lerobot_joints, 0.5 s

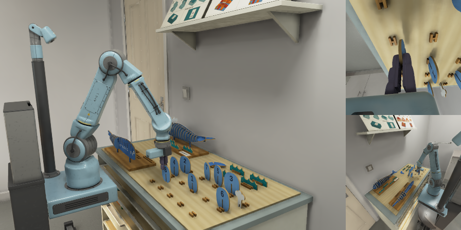R joints 43 21 12 131 -22 32 58, 368 -213 904, 1 -5 -100, 100 6 0, 4. Torso joints 483. Base. Camera -175 -1259 1362, 48 85 -19, 87 -50 -2
{"j1.pos": 43.1, "j2.pos": 20.9, "j3.pos": 11.5, "j4.pos": 130.6, "j5.pos": -21.9, "j6.pos": 32.2, "j7.pos": 58.0, "grip.pos": 5, "t1.pos": 482.8, "forward.pos": 0.0, "left.pos": 0.0, "turn_left.pos": 0.0}

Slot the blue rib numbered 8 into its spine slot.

{"j1.pos": 43.4, "j2.pos": 21.0, "j3.pos": 11.6, "j4.pos": 130.5, "j5.pos": -21.7, "j6.pos": 32.3, "j7.pos": 57.7, "grip.pos": 0, "t1.pos": 482.8, "forward.pos": 0.0, "left.pos": -17.8, "turn_left.pos": 0.0}
